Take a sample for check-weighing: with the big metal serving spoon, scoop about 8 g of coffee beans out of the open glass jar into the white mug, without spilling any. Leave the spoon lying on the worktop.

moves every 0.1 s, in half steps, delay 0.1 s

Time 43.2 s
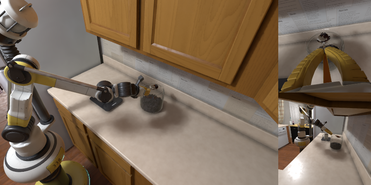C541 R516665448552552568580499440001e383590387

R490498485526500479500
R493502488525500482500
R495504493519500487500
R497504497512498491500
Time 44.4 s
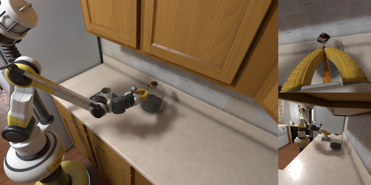C541 R513665445559527576580498439001e385591385

R490498502500498500500
R477498502500494500500
R456496502500488500500
R441496501499482503500
R428498501499478503500
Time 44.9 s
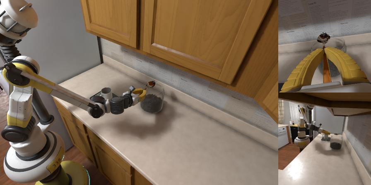C541 R509665445555527579582498443001e383590384

R421502500496476501500
R418508498496474501500
R415512500496474501500
R417516501496472501500
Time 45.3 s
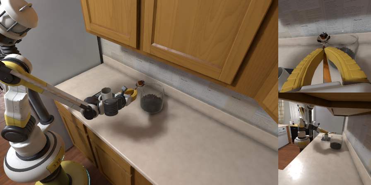C541 R493665445542529586590498457001e377588383

R419518500496472501500
R420522498497472503500
R416524499496472501500
R418522498496472501500
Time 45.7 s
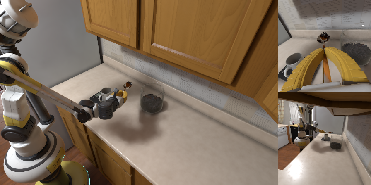C541 R475669445525532592597498475001e374587382

R418522498496472501500
R418520497496472501500
R420516498494474500500
R432512500490478502500
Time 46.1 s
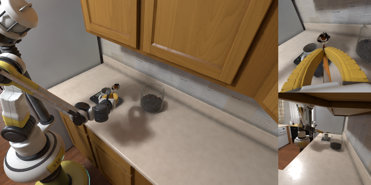C541 R458673445507534594600498493001e372586381

R446506503485482501500
R463500505478486500500
R481496505476492498500
R493496505480498499500
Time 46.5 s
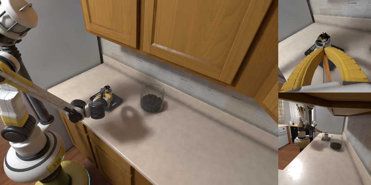C541 R446675446495544590600498507001e365584382

R500496504489500500500
R501498502496500500500
hold
hold
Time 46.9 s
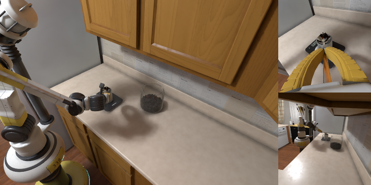C541 R446674446494553584600499508001e360583382

R499498503496500500500
R498496507489500500500
R499494513478502500500
R498492518472504500500
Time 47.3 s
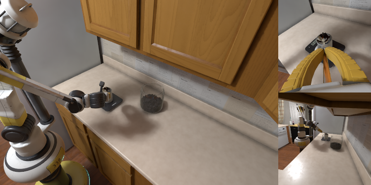C541 R445674447494558581600499508001e358583382

R497486520468504501500
R498480522465506504500
R498478524465510509500
R498478524466512511500
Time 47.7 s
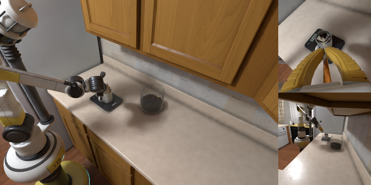C541 R445671452495576564600503504001e351582382

R496476525466512511500
R496476525467512510500
R496478525470516511500
R498482524471518513500
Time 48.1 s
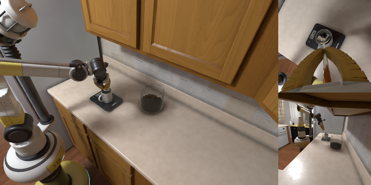C541 R444666457493590543599511493001e351582383

R500486522475522514500
R499488520478526515500
R498488518480528514500
R496490517481528513500
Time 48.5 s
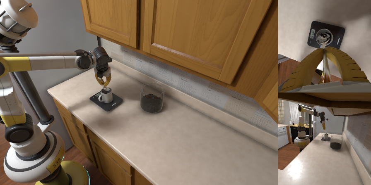C541 R444663461490596527595518474001e356583387

R496492518482530515500
R498492518482530515500
R499492515481530513500
R497492514483526513500
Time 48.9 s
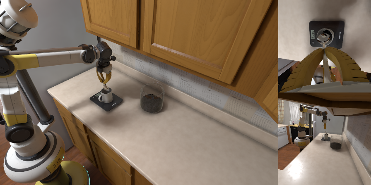C541 R444661465484597517584522451001e362584392

R498494511488518509500
R501496508491512505500
R499498503497506503500
hold
